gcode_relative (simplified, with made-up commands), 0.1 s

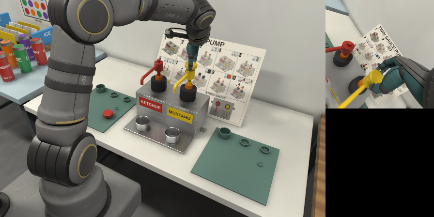R 554 -52 249, -4 0 -100, 96 28 -3, 35, tips 13 14 105, 20 62 105, 6 61 105. Base. Camera -136 -322 616, 70 38 -60, 49 -87 2

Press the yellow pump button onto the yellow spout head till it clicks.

G91 G1 X0.0 Y0.0 Z0.0 A0.0 B0.0 C0.0 S38.3
M100 (thumb) -0.1 -1.0 0.2
M100 (index) 0.1 0.9 0.1
